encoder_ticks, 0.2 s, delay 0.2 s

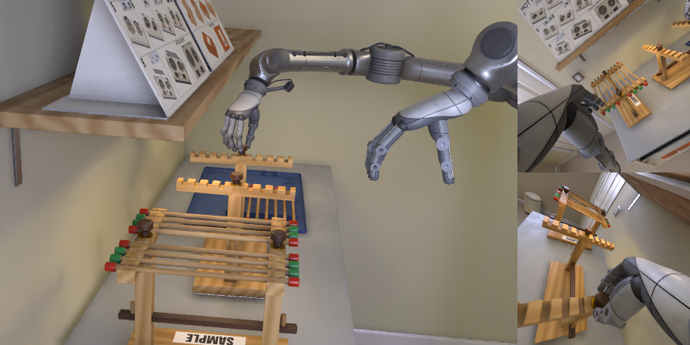R joints 85 42 -73 51 114 -60 -38, 838 -199 308, 0 0 -100, 53 85 0, 31, tips 15 27 134, 25 74 136, 7 75 135, -11 75 132. L joints 22 86 8 131 80 -89 46, 519 431 461, 0 0 -100, -100 0 0, 104, tips 9 10 133, 25 -112 135, 6 -113 135, -11 -113 131. Torso joints 891. Base. Camera 734 1394 755, 3 -95 -31, -100 -6 6
3010,2520,1218,2628,3346,1368,1619,31,15,27,134,25,74,136,7,75,135,-11,75,132,2298,3023,2142,3533,2954,1039,2568,104,9,10,133,25,-112,135,6,-113,135,-11,-113,131,891,0,0,2048

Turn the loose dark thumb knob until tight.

3075,2601,1010,2851,3189,1578,2113,21,16,33,135,24,70,136,7,69,136,-11,69,132,2299,3024,2143,3532,2956,1039,2568,104,9,10,133,25,-112,135,6,-113,135,-11,-113,131,890,0,0,2048
